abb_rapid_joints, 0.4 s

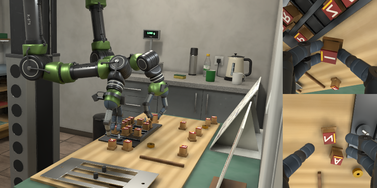R joints -12 -4 104 -39 -101 -92, 433 -211 87, -1 3 -100, -12 99 3, 48, tips 0 -33 145, 12 32 147, -12 33 147. L joints -26 7 94 -22 -81 -105, 516 9 103, 0 -32 -95, 71 67 -22, 20, tips 0 19 145, 12 -18 146, -12 -18 146. Torso joints 766. Base. Camera 937 -1173 442, -37 91 -19, 92 39 5
T_ROB_R: MoveAbsJ [-12.0,-4.5,104.4,-38.8,-101.0,-92.4], vmax, fine, tool0;
T_ROB_R: g_MoveTo 48.1;
T_ROB_R: Set_thumb [0.0,-33.0,145.2];
T_ROB_R: Set_index [11.5,31.9,146.7];
T_ROB_R: Set_middle [-11.5,32.5,147.0];
T_ROB_L: MoveAbsJ [-26.2,7.1,94.2,-22.1,-81.1,-105.0], vmax, fine, tool0;
T_ROB_L: g_MoveTo 19.5;
T_ROB_L: Set_thumb [0.0,18.6,144.5];
T_ROB_L: Set_index [11.5,-18.1,146.1];
T_ROB_L: Set_middle [-11.5,-18.1,146.3];
Set_torso [766.2];
Set_base [0.0,0.0,0.0];

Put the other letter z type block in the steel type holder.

T_ROB_R: MoveAbsJ [-12.0,-4.3,104.2,-39.0,-101.0,-92.4], vmax, fine, tool0;
T_ROB_R: Set_thumb [0.0,-32.7,145.2];
T_ROB_R: Set_index [11.5,32.0,146.6];
T_ROB_R: Set_middle [-11.5,32.7,146.9];
T_ROB_L: MoveAbsJ [-28.6,6.4,93.9,-6.0,-71.9,-143.6], vmax, fine, tool0;
T_ROB_L: g_MoveTo 5.0;
T_ROB_L: Set_thumb [0.0,7.1,140.1];
T_ROB_L: Set_index [11.5,-9.7,143.2];
T_ROB_L: Set_middle [-11.5,-8.9,143.5];
Set_base [0.1,0.0,0.0];
